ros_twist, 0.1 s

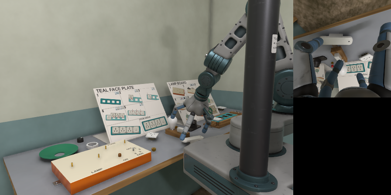R 440 -45 102, 53 -2 -85, 62 68 38, 139, tips 0 -79 157, 122 0 140, 0 79 158, -8 0 156. Base. Camera -325 524 374, 90 -41 -15, -42 -91 -2

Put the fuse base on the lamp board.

twist: {linear: {x: -0.027, y: -0.035, z: -0.001}, angular: {x: -0.77, y: 0.04, z: 1.15}}
gripper: {position: 0.139}
thumb: {thumb_x: 0.000, thumb_y: 0.000, thumb_z: 0.000}
index: {index_x: 0.000, index_y: 0.000, index_z: 0.000}
middle: {middle_x: 0.000, middle_y: 0.000, middle_z: 0.000}
ring: {ring_x: 0.042, ring_y: 0.000, ring_z: -0.027}
cmd_vel: {linear: {x: 0.000, y: 0.000}, angular: {z: 0.00}}
